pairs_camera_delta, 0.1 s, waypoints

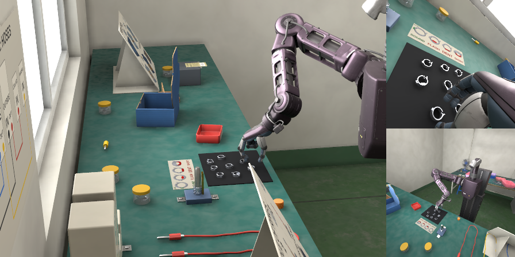R 179 89 1884, 2 93 37, -94 -11 33, 30, tips 12 18 104, 20 61 106, 5 61 105, -8 34 55, -18 33 50. Base. Camera 819, -2 -93 -37

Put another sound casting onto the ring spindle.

position x=-5 y=+14 z=+6 grip=-1 thumb thumb_x=+0 thumb_y=-1 thumb_z=+0 index index_x=+0 index_y=+0 index_z=+0 middle middle_x=+0 middle_y=+1 middle_z=+1 ring ring_x=+0 ring_y=+0 ring_z=+0 little little_x=+0 little_y=+0 little_z=+0 | base forward=+0 left=+0 turn_left=+0.0
